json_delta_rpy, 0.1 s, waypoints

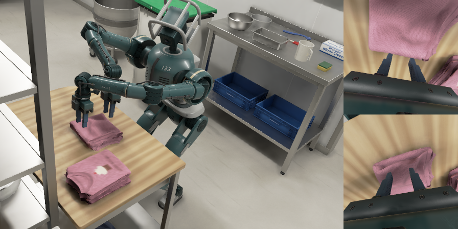R 423 12 884, 16 10 -98, 12 98 12, 42. L 563 1 877, 11 9 -99, 2 100 10, 42. Base. Camera 1242 1114 1892, -62 -53 -58, -72 68 14

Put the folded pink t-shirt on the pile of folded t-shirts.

{"right": {"position": {"x": -3.6, "y": -68.3, "z": -17.8}, "rotation": {"roll": 5.2, "pitch": 0.3, "yaw": 0.0}}, "left": {"position": {"x": -5.8, "y": -68.3, "z": -16.1}, "rotation": {"roll": 4.9, "pitch": -0.5, "yaw": 2.0}}, "base": {"forward": -0.1, "left": -0.1, "turn_left": 0.0}}
